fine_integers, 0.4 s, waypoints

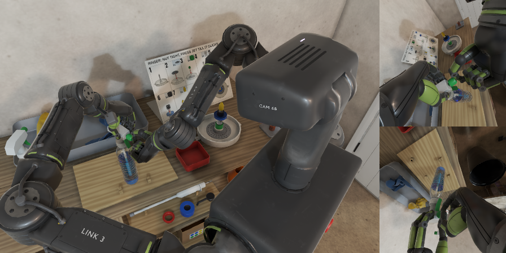R 488 22 1083, 99 13 -9, -11 17 -98, 0, tips 17 40 104, 20 50 106, 7 45 63, -10 43 56, -22 42 51. L 519 23 1088, 2 1 -100, -5 100 1, 22, tips 11 -26 124, 21 -63 125, 4 -63 125, -13 -63 122, -29 -62 109. Base. Camera -39 350 1694, 48 -55 -68, -75 -67 1
48809,2226,108320,-12066,12657,-9397,0,1653,4049,10409,1957,5001,10633,657,4538,6276,-979,4280,5641,-2209,4225,5135,51863,2328,108803,-779,31208,90,2210,1108,-2602,12412,2066,-6290,12496,416,-6334,12530,-1308,-6299,12224,-2925,-6246,10920,0,0,0

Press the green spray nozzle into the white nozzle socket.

49726,2368,108393,-11073,13206,-8522,58,2028,5804,9463,2307,3418,9592,654,4498,6294,-986,4292,5621,-2158,4147,5164,50967,1975,108686,-586,31366,120,709,1822,-6120,11019,2050,-4623,11893,489,-5369,12125,-1192,-5700,11985,-2747,-6032,10874,6,0,-1
